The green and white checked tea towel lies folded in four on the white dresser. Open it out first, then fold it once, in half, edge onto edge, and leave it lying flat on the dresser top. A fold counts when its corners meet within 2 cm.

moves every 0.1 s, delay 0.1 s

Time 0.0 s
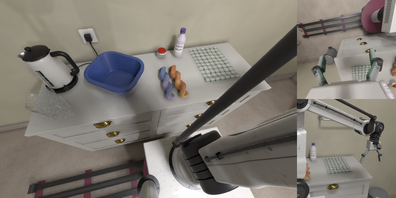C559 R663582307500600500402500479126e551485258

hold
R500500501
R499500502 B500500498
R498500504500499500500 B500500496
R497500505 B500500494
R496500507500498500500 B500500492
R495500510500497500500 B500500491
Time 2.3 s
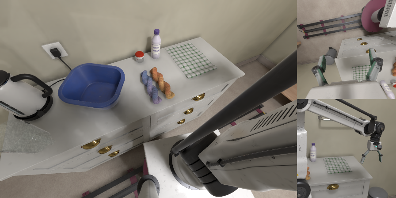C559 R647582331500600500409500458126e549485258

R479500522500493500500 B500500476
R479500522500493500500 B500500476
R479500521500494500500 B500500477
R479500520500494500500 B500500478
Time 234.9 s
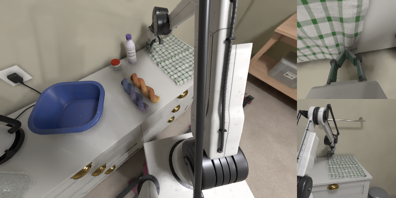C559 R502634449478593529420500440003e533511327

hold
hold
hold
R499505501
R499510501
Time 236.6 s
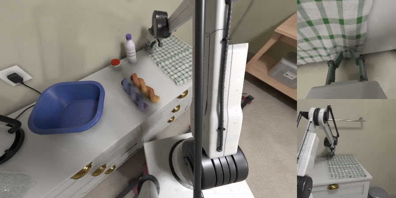C559 R502637450478593530420500441031e533513329

hold
R500500500500500500508
hold
hold
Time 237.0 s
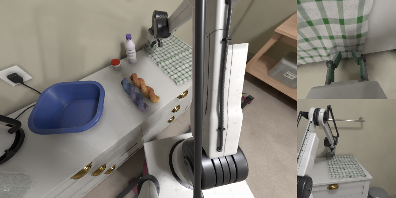C559 R502637450478593530419500441040e533513329

hold
R500499500
R501492499
R502485498
R506478494
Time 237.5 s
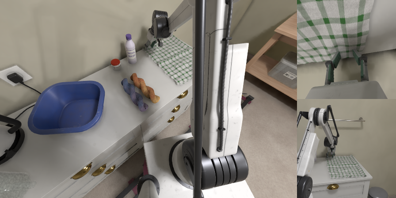C559 R502637450478593530420500441042e533513329

R511475491
R513477489
R513481490
R509488493
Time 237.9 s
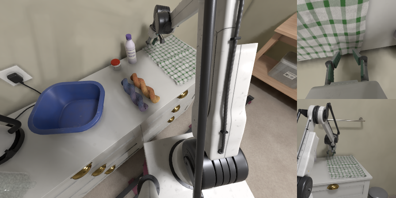C559 R504630448478593530420500441042e535509324

R505493496
hold
hold
hold
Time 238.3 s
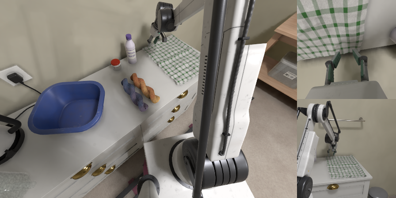C559 R507627446478593530419500441042e536507321

R506500504500495499503
R513500508499488497506
R522500513499480494500
R529500518499473492504
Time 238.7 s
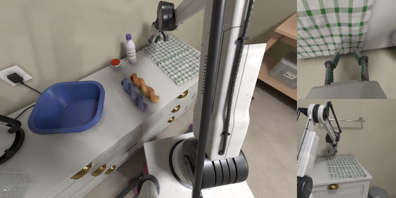C559 R509627448477593529424501435048e536507322

R535499521499468491500
R538499523498465491504
R539499523498464490500
R540499523498464490504
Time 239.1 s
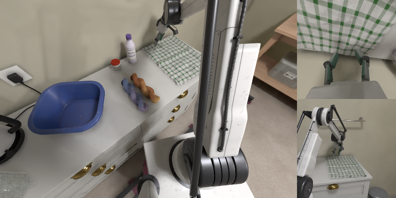C559 R519626454478596519450506413056e540512328

R540499523498464490500
R540499524499464490505
R540500524499464490500
R540500524499463490504
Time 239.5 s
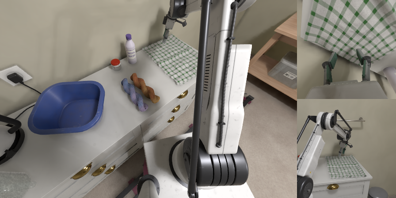C559 R532626461483598510488508401066e544519336

R540500524498463490500
R540499524498464490504
R540499523499465490500
R537500522499466490500
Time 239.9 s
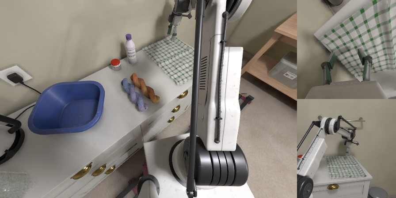C559 R545626469491600502528505404074e547529344

R531505519499472492500
R525510515499479494500
R518517511
R513522508
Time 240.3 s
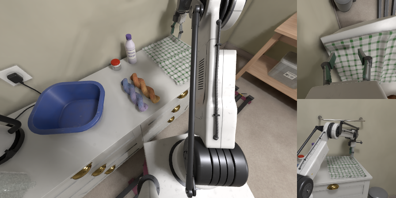C559 R554628475499600499555500417074e549537350

R508524507
R506524505
R505522504
R505519504
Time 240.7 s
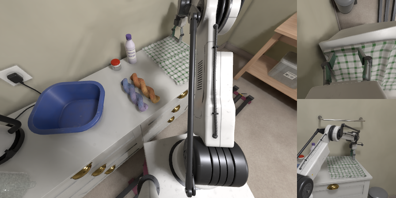C559 R557634477500600500558500418074e551542353

R503513503
hold
hold
R500503500
